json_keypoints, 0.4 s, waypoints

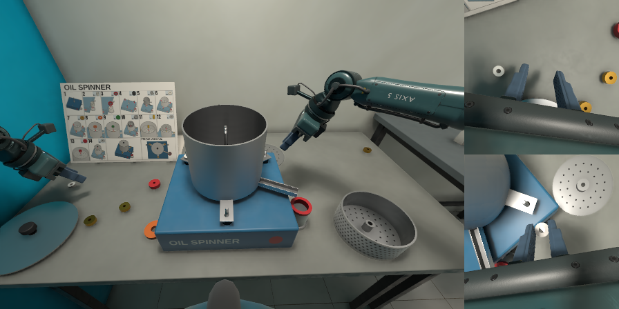R 576 -181 162, 22 40 -89, 88 -48 0, 21. L 543 459 81, 38 -25 -89, -54 -84 0, 40. Base. Head -2 38. Camera 115 -3 485, 79 -3 -62, -3 -100 0
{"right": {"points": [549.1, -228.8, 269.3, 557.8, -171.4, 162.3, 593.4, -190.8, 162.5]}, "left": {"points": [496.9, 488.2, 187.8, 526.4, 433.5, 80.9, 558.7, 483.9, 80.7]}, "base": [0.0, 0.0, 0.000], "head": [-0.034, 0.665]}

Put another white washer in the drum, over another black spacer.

{"right": {"points": [553.7, -194.6, 270.3, 557.7, -137.4, 163.6, 588.3, -148.9, 163.6]}, "left": {"points": [517.1, 534.7, 156.4, 563.6, 493.4, 49.5, 577.4, 551.7, 49.8]}, "base": [0.1, 0.0, 0.000], "head": [-0.033, 0.665]}
